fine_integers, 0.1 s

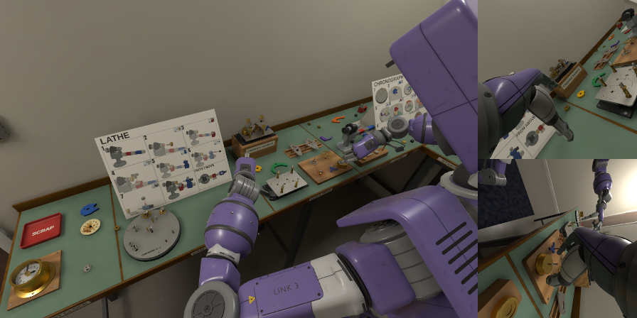R 476 -246 55, 58 19 -80, -26 96 4, 35, tips 15 12 124, 15 81 125, 6 44 75, -10 40 66. L 527 205 118, 42 -19 -89, -75 48 -45, 96, tips 15 12 123, 24 -105 124, 6 -106 125, -10 -40 66. Base. Camera 31 498 713, 66 -34 -67, -46 -89 0
47618,-24604,5541,-3147,24788,1567,3534,1534,1202,12430,1495,8105,12515,617,4366,7450,-1017,4028,6627,52652,20465,11780,-13614,24550,-5463,9600,1510,1229,12299,2391,-10540,12435,608,-10620,12529,-977,-3992,6591,0,0,0

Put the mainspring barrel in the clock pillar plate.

47563,-24689,4941,-3141,24793,1557,3552,1536,1183,12429,1445,8133,12518,643,4374,7456,-969,4025,6631,52654,20470,11767,-13608,24544,-5432,9600,1501,1196,12309,2354,-10556,12428,546,-10622,12529,-979,-3992,6581,5,5,-1
